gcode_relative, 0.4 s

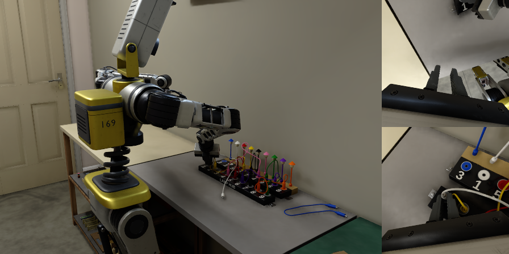R 491 162 45, 40 42 -82, 72 -70 0, 10. L 333 295 217, 0 0 -100, -56 -83 -1, 25. Base. Camera -414 -1078 643, 53 81 -27, 84 -55 -1

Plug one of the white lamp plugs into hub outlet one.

T1 G91 G1 X-1.4 Y-1.3 Z-8.5 A-0.3 B0.4 C0.1 S0.0
